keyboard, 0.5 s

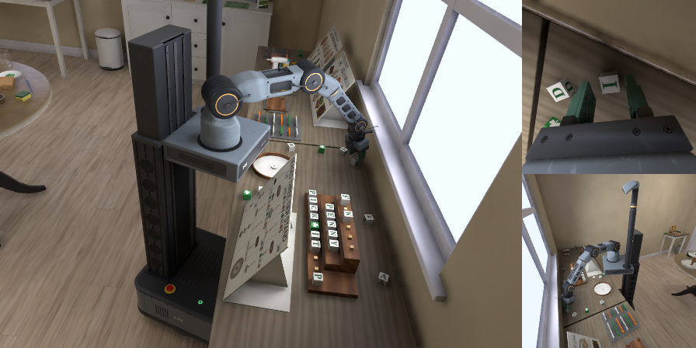R 514 903 1405, 29 94 17, 50 0 -87, 44. Base. Camera 959, 6 60 80, 100 -10 0

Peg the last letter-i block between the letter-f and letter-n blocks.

> f25 x25
